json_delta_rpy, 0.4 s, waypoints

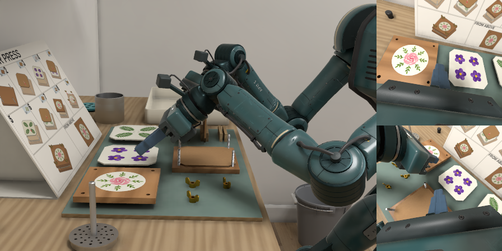R 540 -4 104, 55 50 -67, 81 -52 27, 0. L 622 108 75, 75 -4 -66, -6 -100 0, 0. Base. Camera 530 1040 392, 0 -96 -27, -100 0 2

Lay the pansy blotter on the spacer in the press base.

{"right": {"position": {"x": 50.7, "y": -25.6, "z": -9.3}, "rotation": {"roll": 0.0, "pitch": 11.2, "yaw": -21.5}}, "left": {"position": {"x": 32.5, "y": -16.0, "z": -10.1}, "rotation": {"roll": -0.2, "pitch": -0.7, "yaw": 2.9}}, "base": {"forward": -0.1, "left": 0.0, "turn_left": 0.0}}
